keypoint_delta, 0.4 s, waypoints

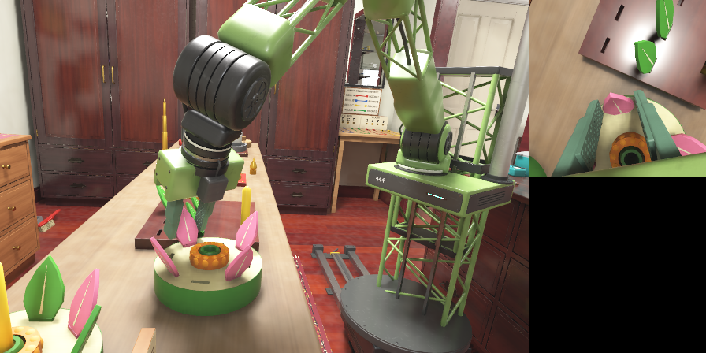R -110 221 486, -25 92 29, 74 -1 67, 41. Base. Camera 1077, 2 25 97, 100 -7 0

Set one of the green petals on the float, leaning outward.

R505473498498500496498501497 B500500500
